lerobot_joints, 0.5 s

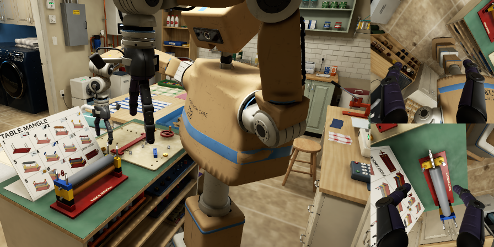R joints 115 51 -121 108 -75 11 33, 366 -369 221, 1 0 -100, -36 93 0, 90, tips 0 -54 146, 0 53 147. L joints 165 10 -142 90 -69 72 -122, 338 230 521, 0 0 -100, 0 -100 0, 126, tips 0 75 146, 0 -74 147. Torso joints 686. Base. Camera 451 727 725, -36 -85 -38, -93 38 4
{"right_j1.pos": 115.0, "right_j2.pos": 51.0, "right_j3.pos": -120.7, "right_j4.pos": 107.8, "right_j5.pos": -74.8, "right_j6.pos": 11.0, "right_j7.pos": 33.1, "right_grip.pos": 71, "right_thumb_x.pos": 0.0, "right_thumb_y.pos": -53.5, "right_thumb_z.pos": 146.0, "right_index_x.pos": 0.0, "right_index_y.pos": 53.0, "right_index_z.pos": 146.8, "left_j1.pos": 164.9, "left_j2.pos": 9.8, "left_j3.pos": -142.0, "left_j4.pos": 90.3, "left_j5.pos": -69.0, "left_j6.pos": 72.0, "left_j7.pos": -122.2, "left_grip.pos": 100, "left_thumb_x.pos": 0.0, "left_thumb_y.pos": 74.6, "left_thumb_z.pos": 146.0, "left_index_x.pos": 0.0, "left_index_y.pos": -74.0, "left_index_z.pos": 146.6, "t1.pos": 685.7, "forward.pos": 0.0, "left.pos": 0.0, "turn_left.pos": 0.0}

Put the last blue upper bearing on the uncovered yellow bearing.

{"right_j1.pos": 115.3, "right_j2.pos": 51.5, "right_j3.pos": -120.7, "right_j4.pos": 108.6, "right_j5.pos": -75.0, "right_j6.pos": 10.8, "right_j7.pos": 33.3, "right_grip.pos": 71, "right_thumb_x.pos": 0.0, "right_thumb_y.pos": -53.6, "right_thumb_z.pos": 146.0, "right_index_x.pos": 0.0, "right_index_y.pos": 53.6, "right_index_z.pos": 146.8, "left_j1.pos": 165.4, "left_j2.pos": 10.1, "left_j3.pos": -141.3, "left_j4.pos": 91.0, "left_j5.pos": -69.2, "left_j6.pos": 71.8, "left_j7.pos": -121.6, "left_grip.pos": 100, "left_thumb_x.pos": 0.0, "left_thumb_y.pos": 74.6, "left_thumb_z.pos": 146.0, "left_index_x.pos": 0.0, "left_index_y.pos": -74.0, "left_index_z.pos": 146.6, "t1.pos": 685.7, "forward.pos": -11.3, "left.pos": -19.5, "turn_left.pos": -7.2}
